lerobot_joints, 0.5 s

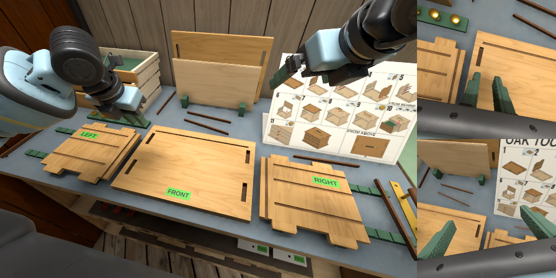R joints 135 36 -80 109 -103 80 -128, 563 -98 287, 61 22 -76, 38 -92 3, 110. L joints 94 56 -47 120 72 -104 52, 505 297 150, 35 -1 -94, -1 -100 0, 22. Torso joints 385. Base. Head 13 46. Camera 200 18 448, 67 16 -72, 23 -97 0
{"right_j1.pos": 135.4, "right_j2.pos": 36.3, "right_j3.pos": -80.1, "right_j4.pos": 109.1, "right_j5.pos": -103.2, "right_j6.pos": 80.4, "right_j7.pos": -128.0, "right_grip.pos": 100, "left_j1.pos": 94.4, "left_j2.pos": 56.5, "left_j3.pos": -47.0, "left_j4.pos": 119.7, "left_j5.pos": 71.8, "left_j6.pos": -103.8, "left_j7.pos": 51.6, "left_grip.pos": 20, "t1.pos": 384.8, "forward.pos": 0.0, "left.pos": 0.0, "turn_left.pos": 0.0, "pan.pos": 13.2, "tilt.pos": 46.2}

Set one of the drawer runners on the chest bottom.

{"right_j1.pos": 135.4, "right_j2.pos": 36.5, "right_j3.pos": -80.1, "right_j4.pos": 109.3, "right_j5.pos": -103.2, "right_j6.pos": 80.5, "right_j7.pos": -127.9, "right_grip.pos": 100, "left_j1.pos": 94.5, "left_j2.pos": 56.5, "left_j3.pos": -47.0, "left_j4.pos": 119.8, "left_j5.pos": 71.9, "left_j6.pos": -103.9, "left_j7.pos": 51.8, "left_grip.pos": 20, "t1.pos": 384.8, "forward.pos": 25.2, "left.pos": 72.1, "turn_left.pos": 8.6, "pan.pos": 13.2, "tilt.pos": 46.2}
